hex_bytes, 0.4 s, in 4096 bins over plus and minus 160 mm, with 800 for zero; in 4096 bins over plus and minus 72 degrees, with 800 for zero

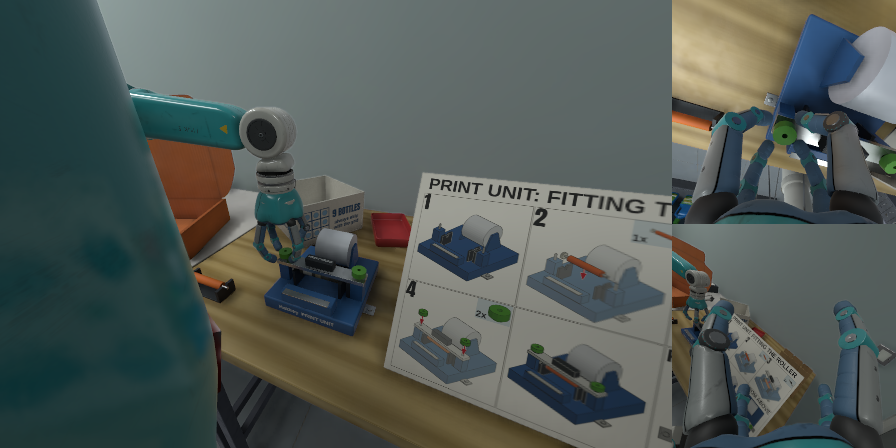R 385 -88 -18, -21 7 97, 92 36 18, 126, tips 0 -73 123, 72 0 123, 0 72 123, -72 0 123. L -98 245 361, 0 100 0, 74 0 67, 37, tips 0 25 123, 25 0 123, 0 -25 123, -25 0 123. Base. Head 54 27. Camera 334, 0 46 89, 100 0 0

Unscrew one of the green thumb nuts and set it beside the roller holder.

800800800800800800000800800800800800800800800800800800800800807806802800D4FC778007C27FF7D180080080083E801831800800800800800800800
